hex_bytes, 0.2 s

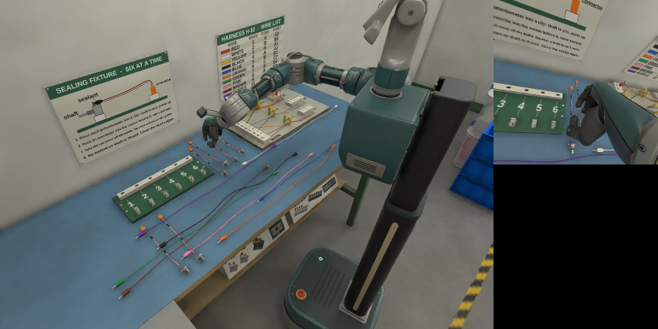R -149 669 900, -27 95 -13, -43 0 90, 9, tips 18 30 106, 18 64 107, 6 44 74, -10 41 66, -22 39 59. Base. Camera 1608, -1 65 76, 100 1 0

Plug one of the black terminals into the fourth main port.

8027FA7FE800800800E848008008008008008008008008008008008008008008008209B8979
